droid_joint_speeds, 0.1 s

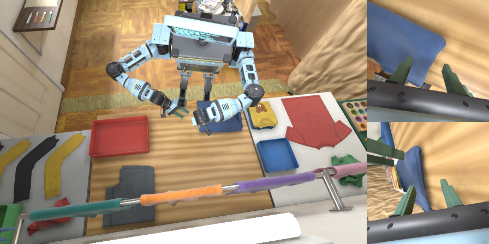R joints 107 55 -90 124 -85 29 52, 447 -61 839, 13 83 -55, 16 -56 -81, 51. L joints 125 13 -92 77 106 -104 -97, 505 60 866, -31 14 -94, 26 -94 -22, 61. Torso joints 320. Base. Camera 982 -28 1835, -43 -3 -90, -11 99 2

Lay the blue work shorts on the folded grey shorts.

[0.00, 0.00, 0.00, 0.00, 0.00, 0.00, 0.01, 0.54, -0.11, 0.07, -0.03, 0.13, -0.08, 0.09, 0.04, 0.48, 0.000, 0.000, 0.000, 0.00]
